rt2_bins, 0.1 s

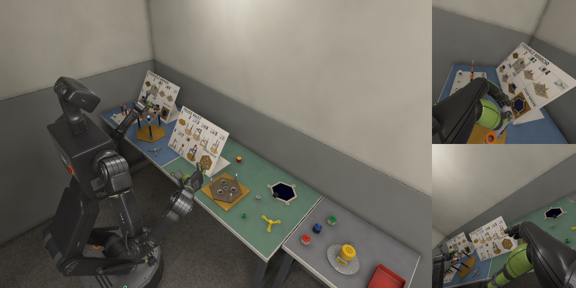R 277 -381 376, 23 92 -31, 97 -25 0, 96, tips 15 -12 123, 21 106 124, 4 106 125, -13 107 122, -28 104 102. L 614 394 206, 78 4 -62, 5 -100 0, 9, tips 15 -33 124, 24 -54 125, 6 -60 125, -10 -42 59, -22 -40 54. Base. Camera -196 -995 1141, 57 54 -63, 71 -70 4

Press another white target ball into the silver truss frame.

0 128 128 128 128 128 128 0 128 128 128 128 128 128 128 128 128 128 128 128 128 128 128 128 128 128 128 128 128 255 128 128 128 128 128 128 128 128 128 128 128 128 128 128 128 128 128 128
